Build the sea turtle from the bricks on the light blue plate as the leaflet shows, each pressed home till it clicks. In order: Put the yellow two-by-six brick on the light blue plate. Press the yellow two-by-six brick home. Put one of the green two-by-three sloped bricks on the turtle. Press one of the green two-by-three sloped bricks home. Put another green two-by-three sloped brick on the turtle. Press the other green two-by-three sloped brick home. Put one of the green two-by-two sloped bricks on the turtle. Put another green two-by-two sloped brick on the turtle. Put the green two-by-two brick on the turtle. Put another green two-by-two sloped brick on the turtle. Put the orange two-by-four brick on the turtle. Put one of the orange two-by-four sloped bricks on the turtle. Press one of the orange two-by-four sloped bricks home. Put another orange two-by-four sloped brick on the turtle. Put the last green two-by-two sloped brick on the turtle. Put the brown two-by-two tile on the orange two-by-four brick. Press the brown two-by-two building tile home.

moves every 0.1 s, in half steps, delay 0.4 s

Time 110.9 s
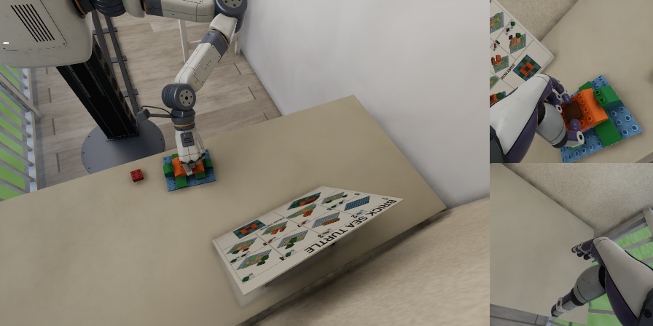C561 R375624301500600500530500404096t515488623i521606624m504606625r487607622l472604602e285587315 L473673339500600500470500595024t516482607i517430608m506456563r490458557l478458552e499604436

L507502472m500501504r500501505l501501504e501500475
L505508482m500500503r500500502
L502512493r500500502
L500516500
L500516500
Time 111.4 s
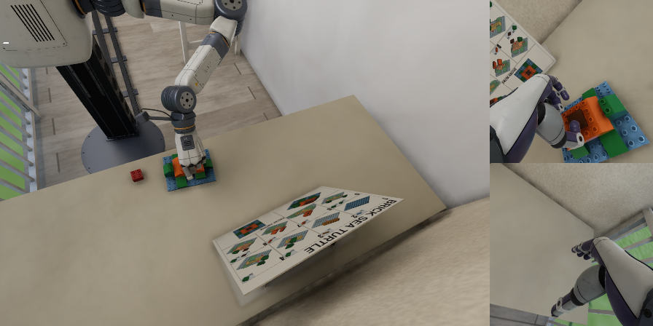C561 R375624301500600500529500404096t515488623i521606624m504606625r487607622l472604602e285587315 L474671334500600500470500595025t516481606i516425608m506457573r490460564l479461558e500604432

L500518500t501500500
L500520500
Lt502500501
L500516500t502501501
hold
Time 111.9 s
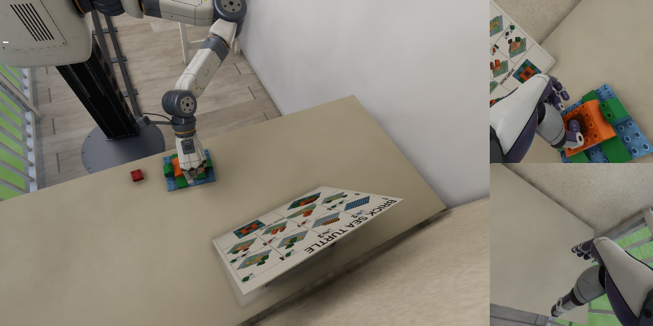C561 R375624302500600500530500404096t515488623i521606624m504606625r487607622l472604602e285587315 L475673333501600500470500595025t515480606i516426608m506456574r490460566l479461559e500605431

hold
L501486501t501510507i499492506
L500452503t500512508
L497414511t498512507
L491394522t499503502
L486388535t500498499
L484392542
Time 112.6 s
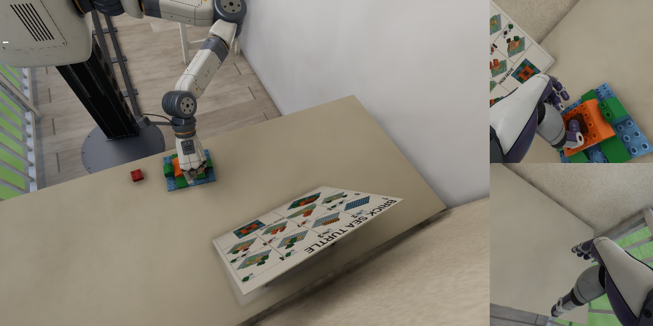C561 R375624301500600500529500404096t515488623i521606624m504606625r487607622l472604602e285587315 L475672333500600501470499595031t517485610i516421611m506456574r490460566l479461559e500604432

L481400550t500498499
L478412556
L481460550
L486510538
L492528521
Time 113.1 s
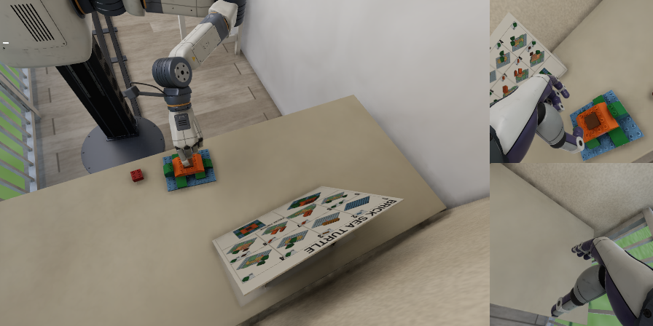C561 R375624301500600500529500404096t515488623i521606624m504606625r487607622l472604602e285587315 L472646340501600499469501595037t516489613i515418613m506456574r490460566l479461559e499598441

hold
hold
hold
hold
hold
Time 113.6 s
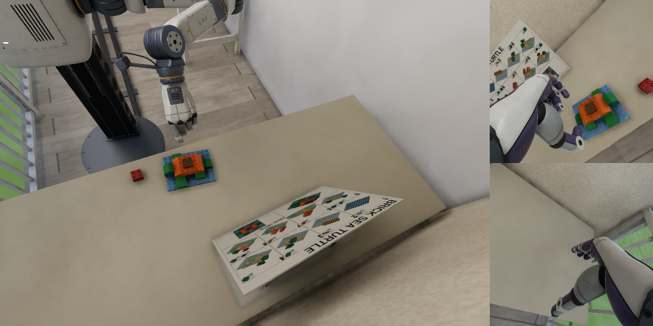C561 R375624301500600500530500404096t515488623i521606624m504606625r487607622l472604602e285587315 L468641350501600500470500595037t515489612i515418613m506456574r490460566l479461559e498596448

hold
hold
hold
hold
hold
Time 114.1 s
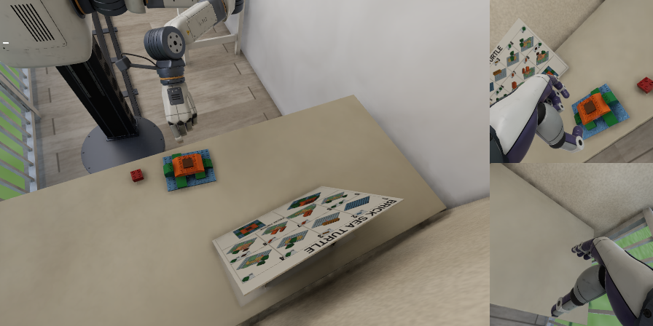C561 R375624301500600500529500404096t515488623i521606624m504606625r487607622l472604602e285587315 L468641350500600500470500595037t515489612i515418613m506456574r490460566l479461559e498596448

hold
hold
hold
hold
hold
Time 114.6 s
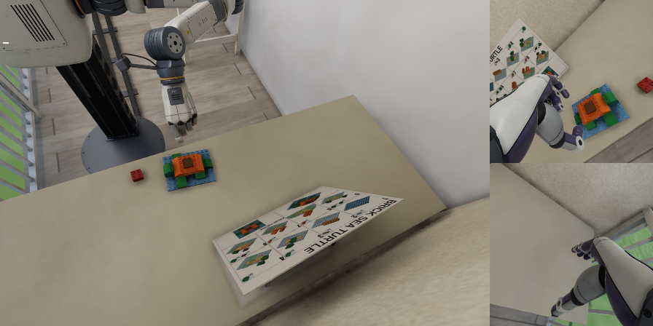C561 R375624301500600500530500404096t515488623i521606624m504606625r487607622l472604602e285587315 L468641350500600500470500595037t515489612i515418613m506456574r490460566l479461559e498596448

done
